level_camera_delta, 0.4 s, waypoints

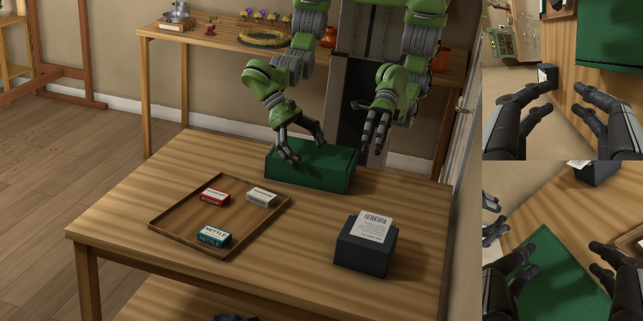R 219 699 1412, 59 67 -45, -78 33 -53, 74, tips 18 -45 147, 18 45 147, -18 49 146, -18 -46 147. L 390 670 1402, -33 50 -80, 19 86 47, 29, tips 18 23 147, 18 -22 147, -18 -21 147, -18 22 147. Base. Camera 808, 2 46 89, 100 -5 0

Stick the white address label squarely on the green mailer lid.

R475484517487476507489t500505500i500494500m500500500r500506500 L492497398497502502498t500499500i500501500m500499500r500501499 B500500500
